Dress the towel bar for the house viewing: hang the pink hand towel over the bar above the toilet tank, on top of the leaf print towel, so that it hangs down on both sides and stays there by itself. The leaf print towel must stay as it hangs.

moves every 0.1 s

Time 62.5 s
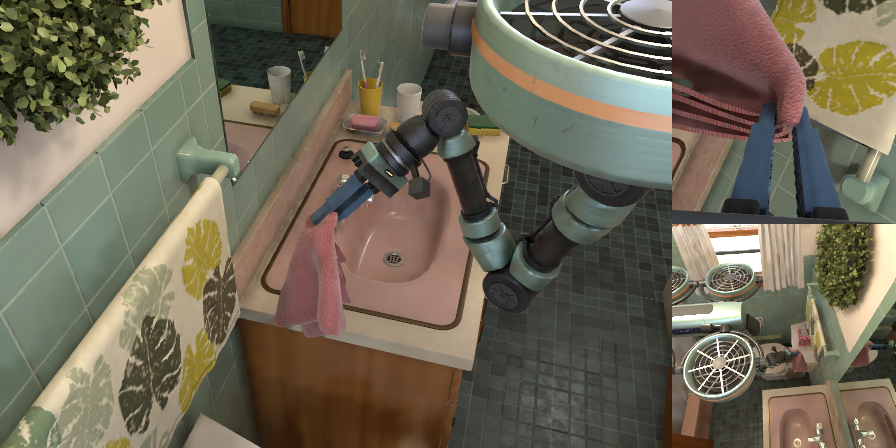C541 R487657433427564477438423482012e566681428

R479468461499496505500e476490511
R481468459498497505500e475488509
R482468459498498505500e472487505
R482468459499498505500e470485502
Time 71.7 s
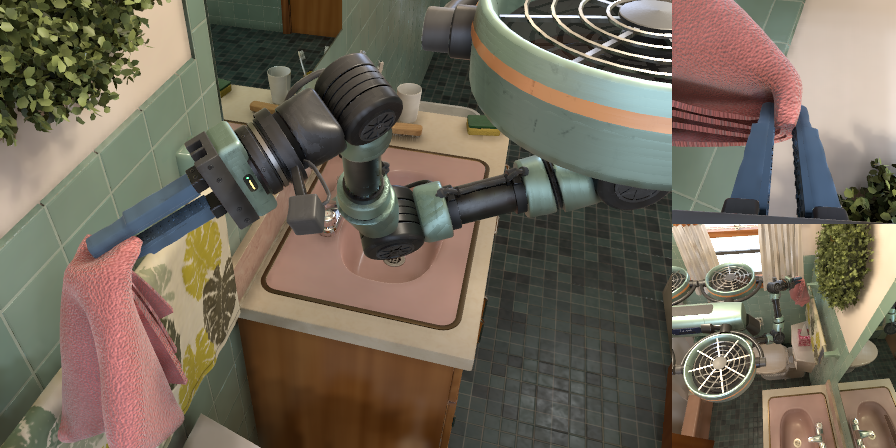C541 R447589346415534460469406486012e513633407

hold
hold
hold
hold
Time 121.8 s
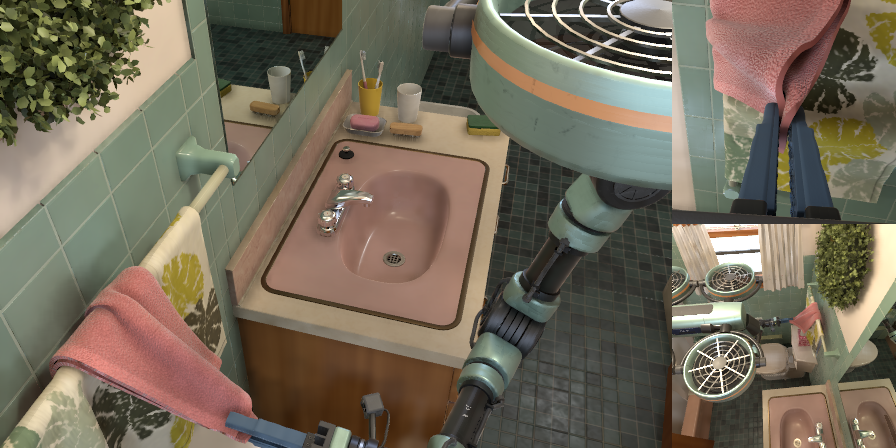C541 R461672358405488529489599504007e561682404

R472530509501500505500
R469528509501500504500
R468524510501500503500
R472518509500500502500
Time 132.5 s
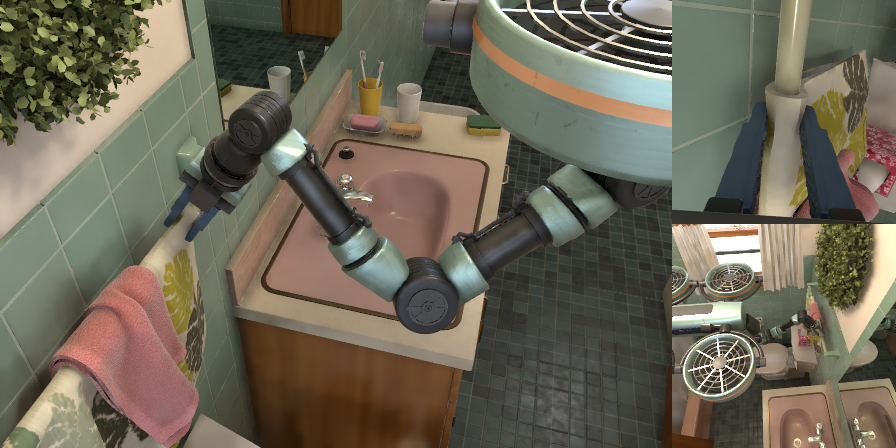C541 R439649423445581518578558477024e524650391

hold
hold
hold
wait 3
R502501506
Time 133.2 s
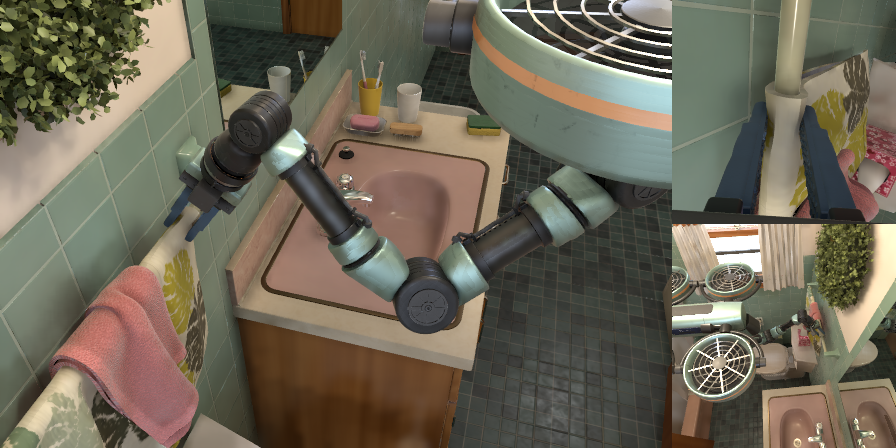C541 R439649423445581518578558477024e524650391

R504501512
R505501515499500499500
R505501515
R505501516
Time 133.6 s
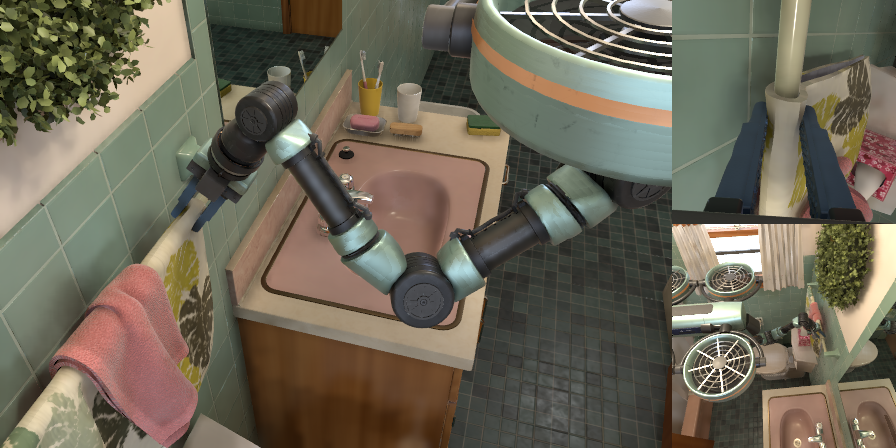C541 R441649428445582517578558476024e523650393

R505501516
R505501516
R505502516
R506502516
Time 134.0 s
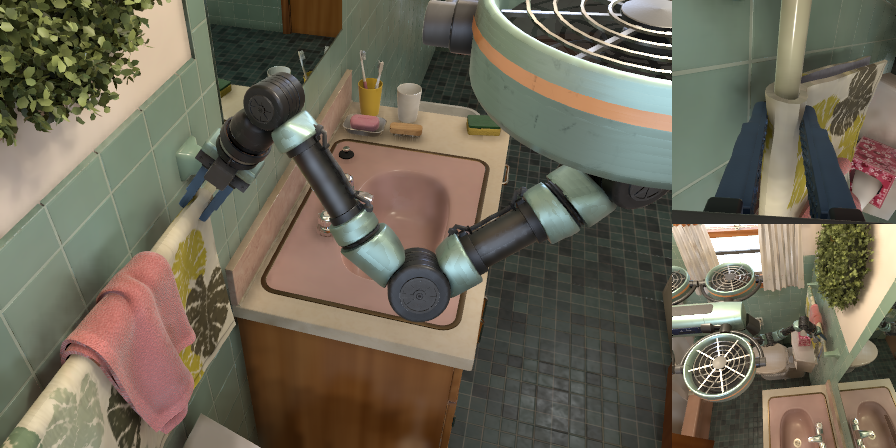C541 R443649435445582517578558477024e523651396

R506502516e498499504
R505502515499501499500
R505502513
R504502509
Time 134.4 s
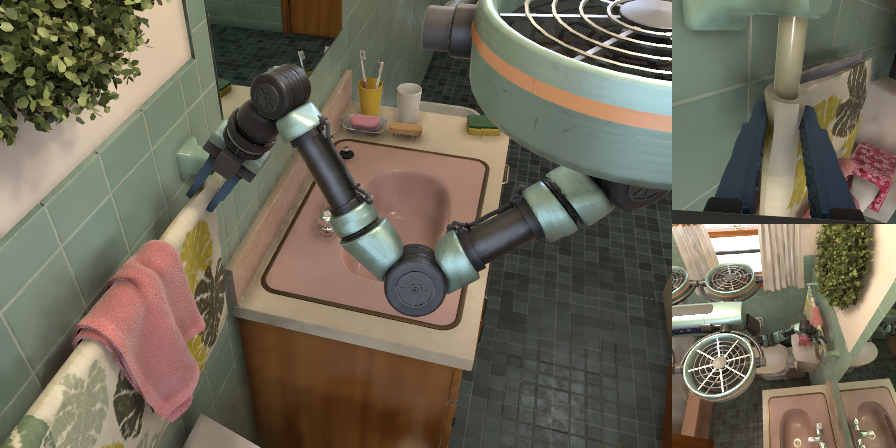C541 R444649440445582516578557476024e522650398

hold
R502502503
hold
hold
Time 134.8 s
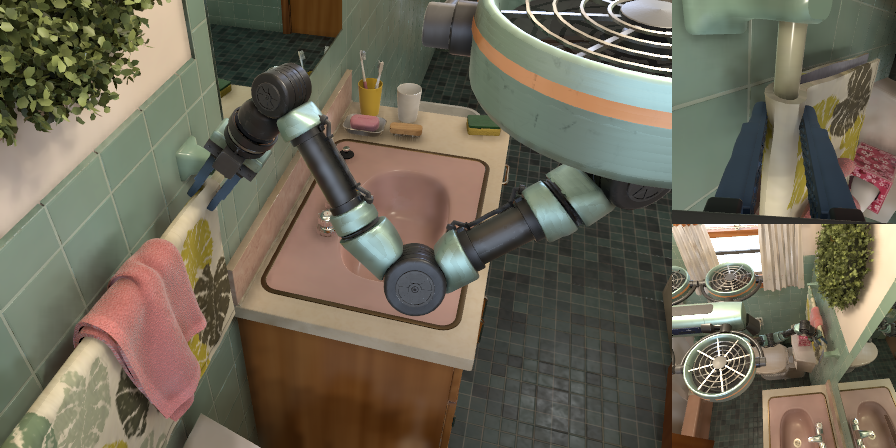C541 R444649440445582516578557476024e522650398

hold
hold
hold
hold
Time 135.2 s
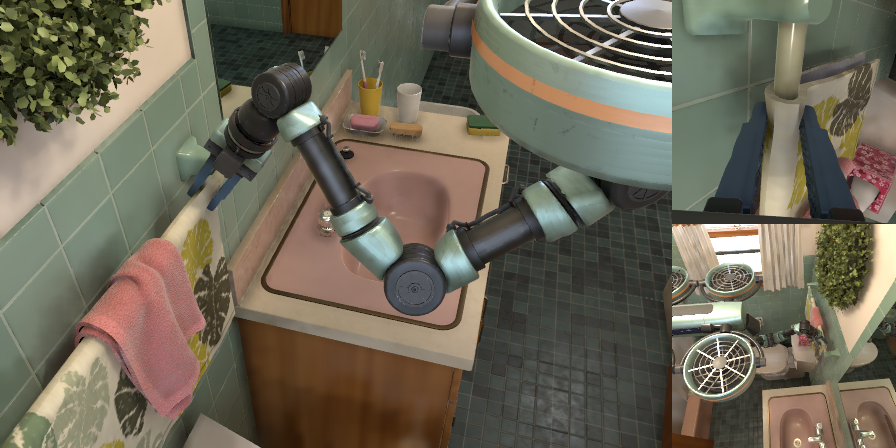C541 R444649440445582516578557476024e522650398

hold
hold
hold
hold
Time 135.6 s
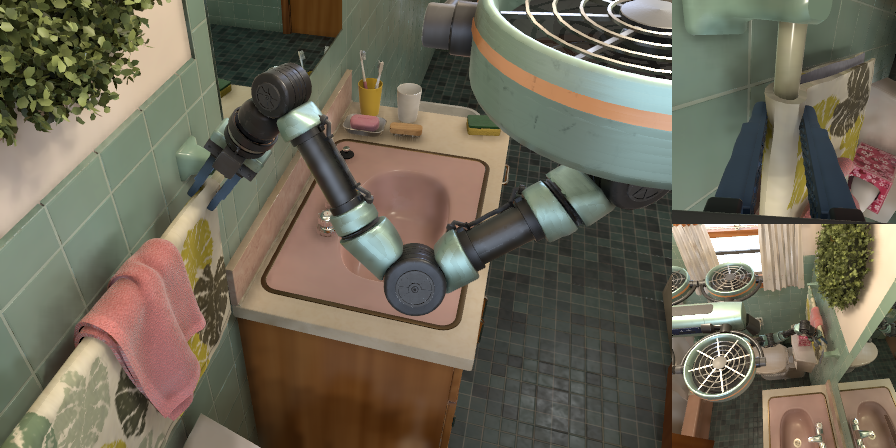C541 R444649440445582516578557476024e522650398

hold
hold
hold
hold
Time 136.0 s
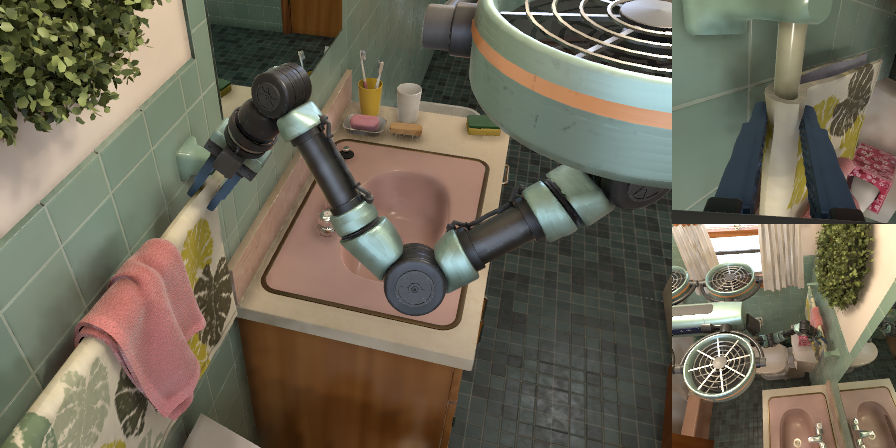C541 R444649440445582516578557476024e522650398

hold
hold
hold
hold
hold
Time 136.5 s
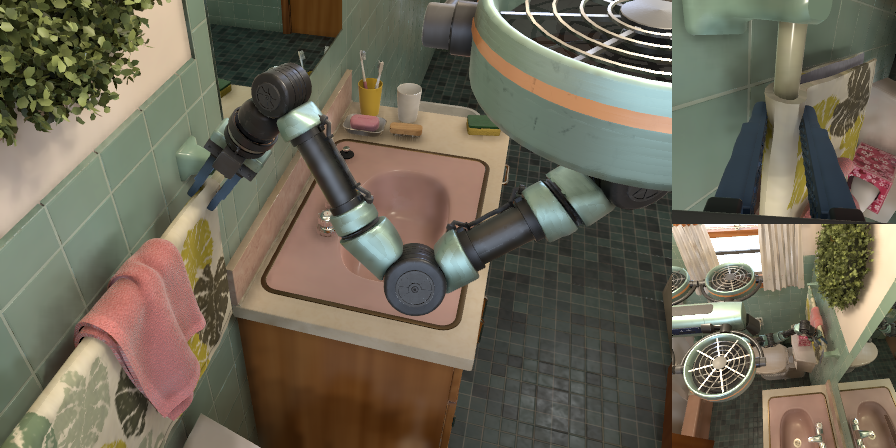C541 R444649440445582516578557476024e522650398

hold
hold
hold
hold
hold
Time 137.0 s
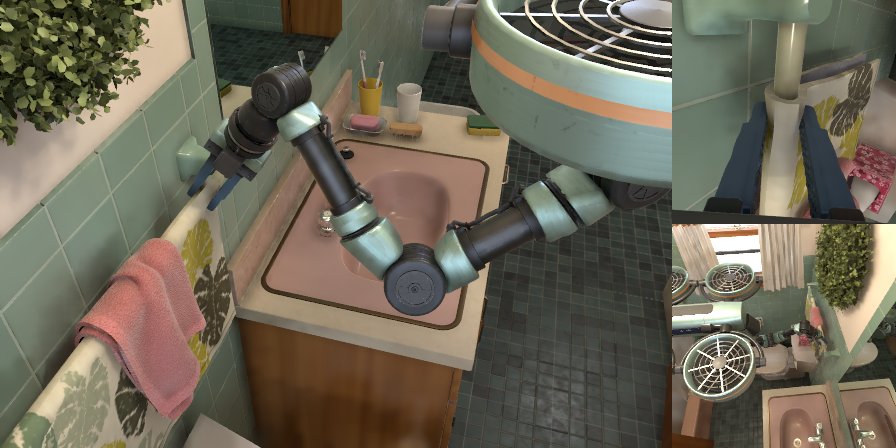C541 R444649440445582516578557476024e522650398

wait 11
R500500500500500500500
hold
hold
hold
R500500500
hold
hold
hold
hold
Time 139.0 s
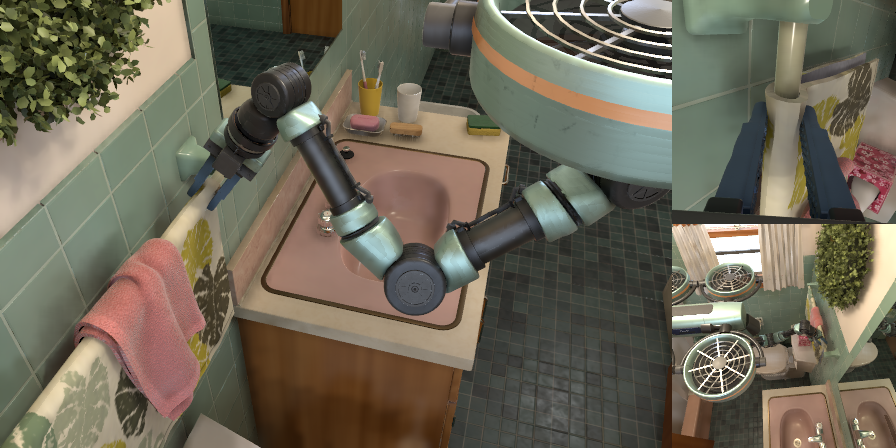C541 R444649440445582516578557476024e522650398

R500500500500500500536
hold
hold
hold
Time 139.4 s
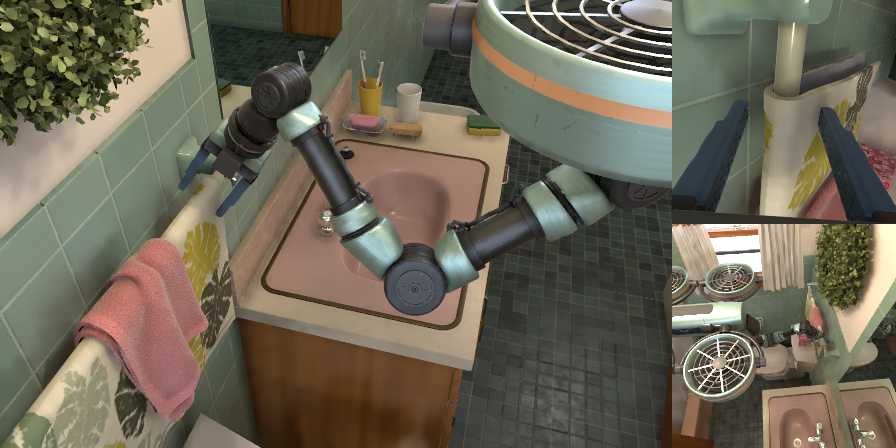C541 R444649440445582516578557476060e522650398

hold
hold
hold
hold
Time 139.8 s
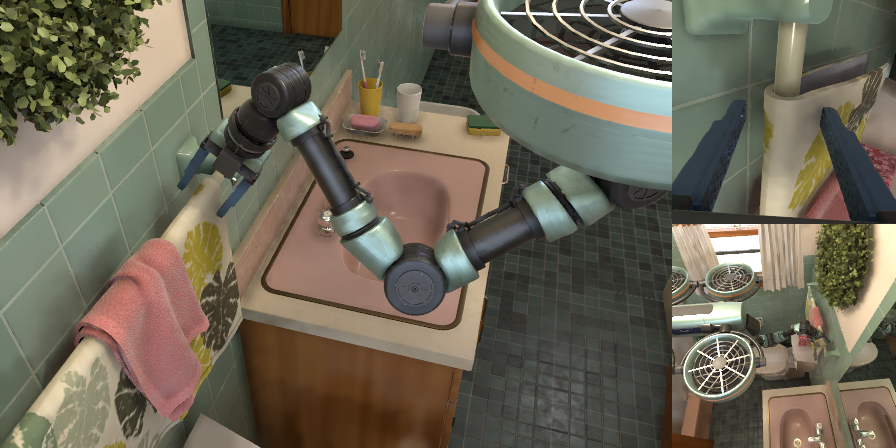C541 R444649440445582516578557476060e522650398

R503497500
R509490500
R514484499500500499500
R517479497501500499500
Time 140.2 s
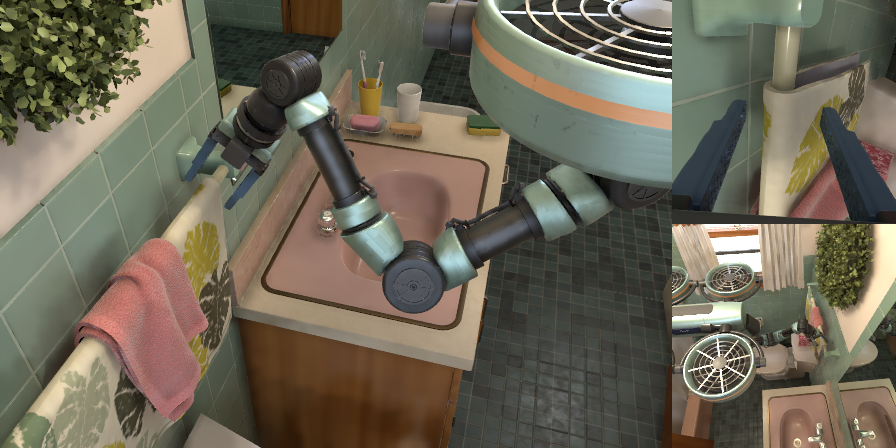C541 R449644440445582516579557476060e521649398

R519476495501499500500e496489489
R521473494501498502500e496482474
R525472491503497503500e499478464
R530473488504495504500e503477460
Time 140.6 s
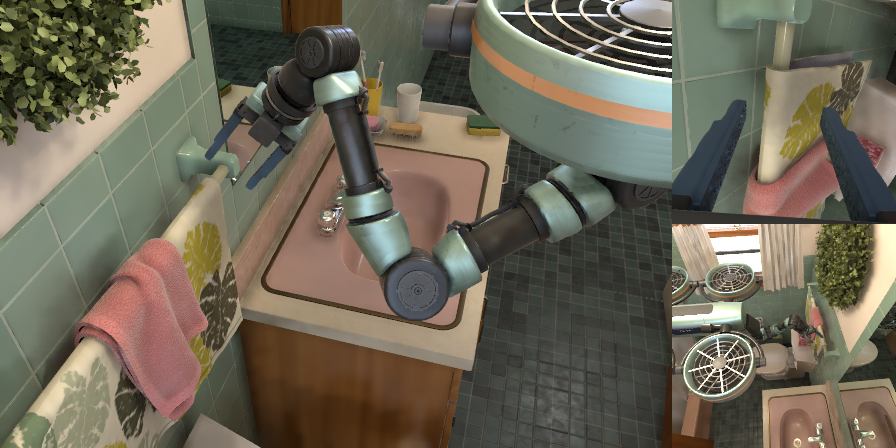C541 R459631436441579517577561481060e520642388

R532474487504494505500e506477462
R531474487505494505500e508477465
R528477489505495505500e508479471
R521483491503496504500e507483478
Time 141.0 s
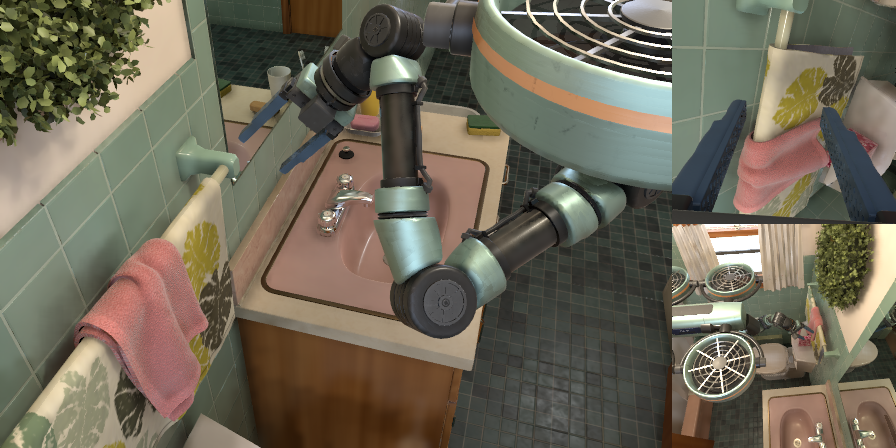C541 R472621431434573516573568492060e523632373

R513490494502497502500e505488486
R505496498
hold
hold
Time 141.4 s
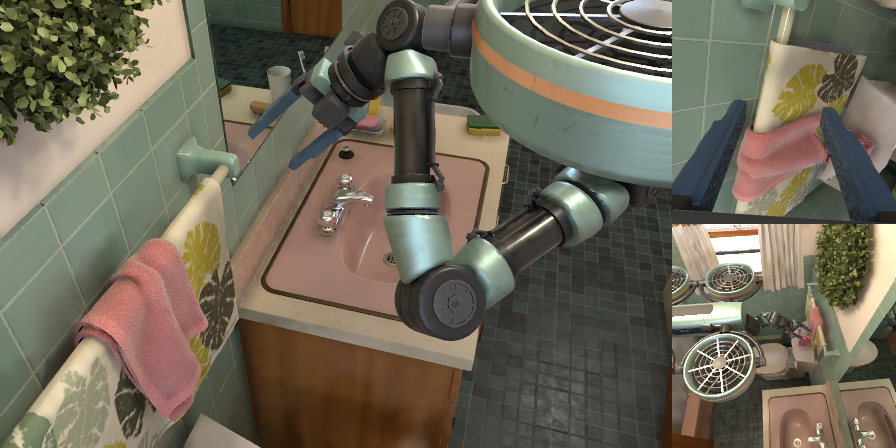C541 R474619430433572516572569494060e524629369

hold
hold
hold
hold
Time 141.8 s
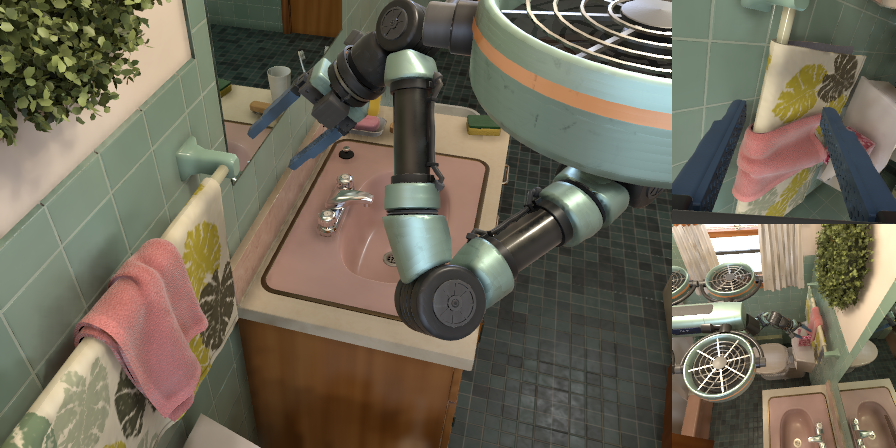C541 R474619430433572516572569494060e524629369

hold
hold
hold
hold
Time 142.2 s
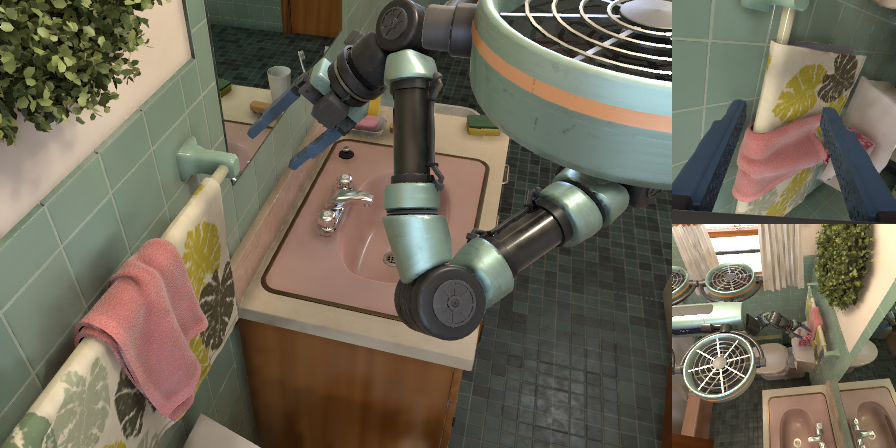C541 R474619430433572516572569494060e524629369

done
